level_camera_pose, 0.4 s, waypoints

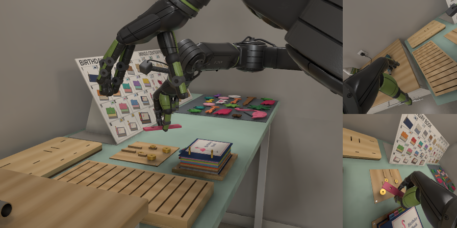R -18 253 943, -1 100 -1, -42 0 91, 7, tips 15 32 124, 15 63 125, 6 45 63, -10 42 56, -22 41 51. L -38 92 558, 0 100 0, 96 0 -29, 96, tips 15 12 123, 21 -106 124, 4 -106 125, -13 -107 122, -28 -104 102. Base. Camera 331, 0 23 97, 100 -2 0
R495563486499600499458500591007t500500500i500500500m500500500r500500500l500500500 L491523389500600500596500471096t500500500i500500500m500500500r500500500l500500500 B500500500

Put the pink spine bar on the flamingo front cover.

R508563473500600500501500600000t502524490i504477490m500499500r499501499l500501499
